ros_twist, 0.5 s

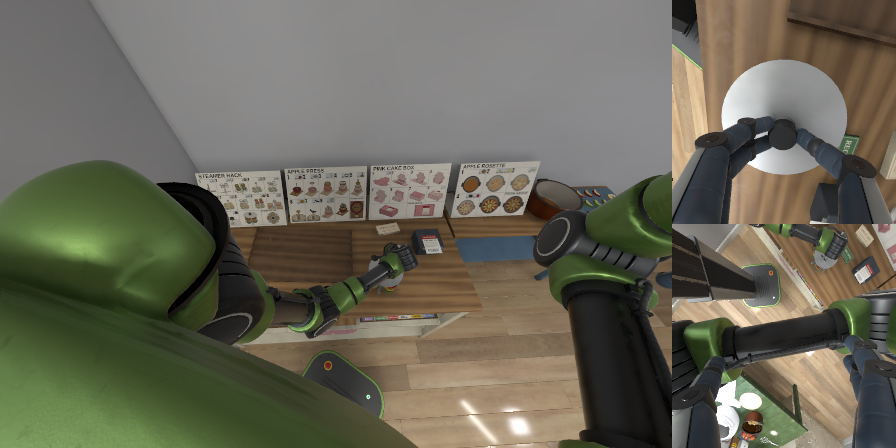R 274 -203 1613, 0 0 -100, 100 0 0, 126, tips 0 -75 146, 12 74 147, -12 74 147. L 564 82 921, -2 -1 -100, 79 62 -2, 21, tips 0 20 144, 12 -19 146, -12 -18 145. Base. Head 33 54. Camera 96 40 1819, 49 32 -81, 54 -84 0

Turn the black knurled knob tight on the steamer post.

right_twist: {linear: {x: 0.000, y: 0.001, z: 0.000}, angular: {x: 0.00, y: 0.00, z: 0.00}}
right_gripper: {position: 0.126}
right_thumb: {thumb_x: 0.000, thumb_y: 0.000, thumb_z: 0.000}
right_index: {index_x: 0.000, index_y: 0.000, index_z: 0.000}
right_middle: {middle_x: 0.000, middle_y: 0.000, middle_z: 0.000}
left_twist: {linear: {x: 0.002, y: -0.001, z: 0.002}, angular: {x: -0.01, y: -0.02, z: -0.93}}
left_gripper: {position: 0.006}
left_thumb: {thumb_x: 0.000, thumb_y: 0.000, thumb_z: 0.000}
left_index: {index_x: 0.000, index_y: 0.000, index_z: 0.000}
left_middle: {middle_x: 0.000, middle_y: 0.000, middle_z: 0.000}
cmd_vel: {linear: {x: 0.000, y: 0.000}, angular: {z: 0.000}}
head: {pan: 0.00, tilt: 0.00}
